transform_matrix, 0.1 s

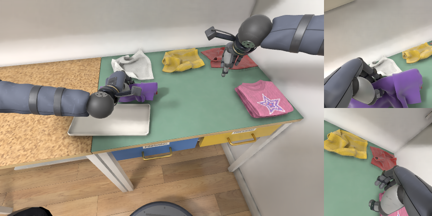R 634 -189 961, 0 0 -100, 99 -17 0, 36, tips 15 21 125, 21 72 125, 4 72 126, -13 73 122, -28 75 109. L 569 169 901, 51 -22 -83, -85 -28 -44, 4, tips 12 -31 124, 24 -56 127, 4 -44 123, -12 -52 120, -27 -49 109. Base. Head 5 52. Camera 125 6 1343, 61 5 -79, 9 -100 0
right matrix: 0.171 0.985 0.003 0.634 0.985 -0.171 0.000 -0.189 0.000 0.003 -1.000 0.961; gripper: 0.036; thumb: 0.015 0.021 0.125; index: 0.021 0.072 0.125; middle: 0.004 0.072 0.126; ring: -0.013 0.073 0.122; little: -0.028 0.075 0.109
left matrix: 0.134 -0.851 0.508 0.569 -0.934 -0.279 -0.222 0.169 0.331 -0.445 -0.832 0.901; gripper: 0.004; thumb: 0.012 -0.031 0.124; index: 0.024 -0.056 0.127; middle: 0.004 -0.044 0.123; ring: -0.012 -0.052 0.120; little: -0.027 -0.049 0.109
base: 0.000 0.000 0.000
head: 0.086 0.906

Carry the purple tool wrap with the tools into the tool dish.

right matrix: 0.171 0.985 0.004 0.633 0.985 -0.171 -0.001 -0.189 0.000 0.004 -1.000 0.961; index: 0.021 0.073 0.125; ring: -0.012 0.073 0.121; little: -0.028 0.074 0.109
left matrix: 0.086 -0.825 0.558 0.575 -0.942 -0.250 -0.224 0.193 0.324 -0.506 -0.799 0.901; gripper: 0.000; thumb: 0.018 -0.061 0.113; index: 0.019 -0.033 0.118; middle: 0.005 -0.040 0.121; ring: -0.012 -0.051 0.120; little: -0.027 -0.048 0.109
